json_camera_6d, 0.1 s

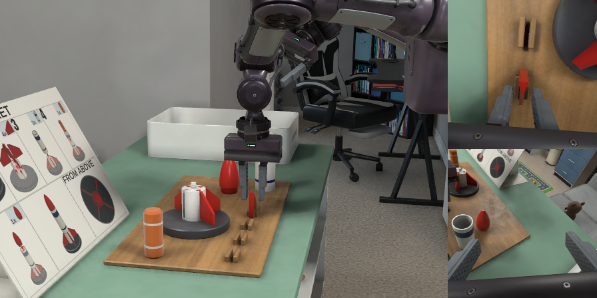R 109 -192 1615, -73 61 -31, -64 -47 60, 110. L 59 91 1334, 0 97 23, -98 -4 19, 24. Camera 459, 0 -97 -24
{"right": {"position": [0.109, -0.192, 1.615], "rotation": [-0.220, -0.637, -0.739, -0.643, -0.474, 0.601], "gripper": 0.110}, "left": {"position": [0.059, 0.091, 1.334], "rotation": [-0.196, 0.228, -0.954, -0.981, -0.042, 0.191], "gripper": 0.024}}

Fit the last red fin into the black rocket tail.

{"right": {"position": [0.110, -0.193, 1.615], "rotation": [-0.220, -0.638, -0.738, -0.643, -0.474, 0.601], "gripper": 0.110}, "left": {"position": [0.059, 0.105, 1.338], "rotation": [-0.199, 0.231, -0.952, -0.980, -0.045, 0.194], "gripper": 0.024}}
